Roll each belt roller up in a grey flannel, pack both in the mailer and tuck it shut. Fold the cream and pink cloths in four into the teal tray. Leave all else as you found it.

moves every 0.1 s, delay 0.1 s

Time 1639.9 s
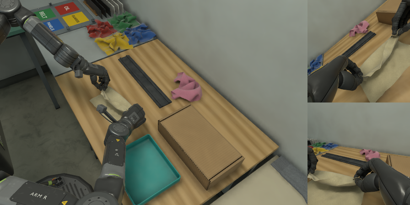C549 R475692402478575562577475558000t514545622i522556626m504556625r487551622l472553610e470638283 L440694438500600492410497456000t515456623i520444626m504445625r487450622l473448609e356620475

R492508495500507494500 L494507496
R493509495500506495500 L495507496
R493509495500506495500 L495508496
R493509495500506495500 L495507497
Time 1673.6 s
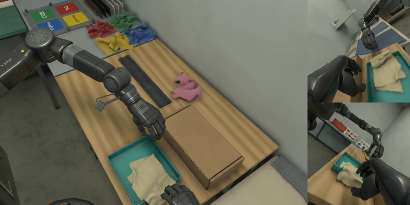C549 R514694311472585544453448571040t515519624i521574626m504574626r487575622l472577610e486648227 L495676365517597486424522561033t515477625i521429626m504429626r487428622l473426609e401623426

R501503499504500502500e501509503 L492498510501498500500
R500501499 L495498506501499500500
hold
hold
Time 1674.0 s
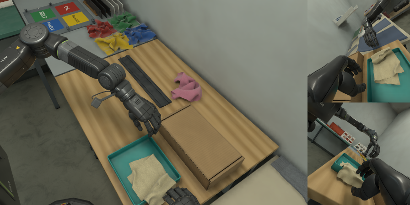C549 R515695311469582548455443568040t515519624i521574626m504574626r487575622l472577610e486650227 L493675369517598488422521558033t515477625i521429626m504429626r487428622l473426609e398622427

R499499500
hold
R497499500500502500500t500501500i500499500r500499500l500499500 L498500498500499500500
R495499498501506501500 L497502495500497500500
R493499496501510501500m500499500 L495504491501495501500t500499500i500501500m500501500r500501500l500501500
